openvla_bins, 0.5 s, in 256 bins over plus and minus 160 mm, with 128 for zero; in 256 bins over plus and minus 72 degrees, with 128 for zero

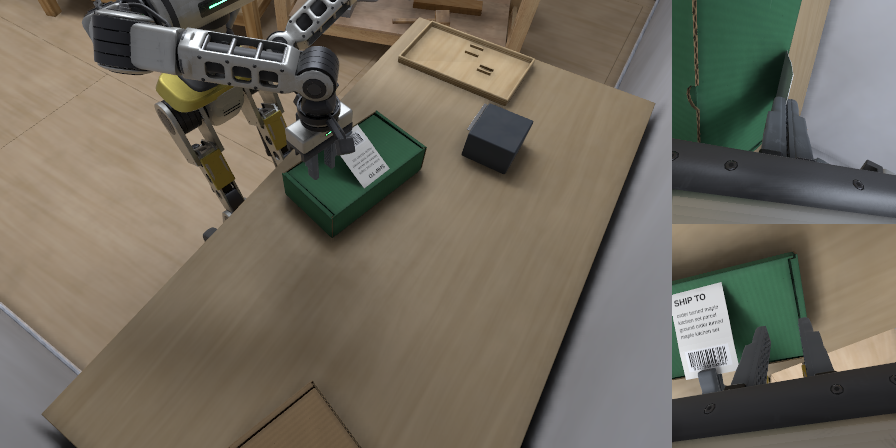R -27 -107 826, 0 54 84, -73 57 -37, 30. L 17 -189 909, 61 79 4, 32 -20 -93, 0. Base. Camera 1696, 0 -54 -84

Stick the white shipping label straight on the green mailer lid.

180 101 181 127 129 126 68 126 132 139 128 128 128 0 128 128 128
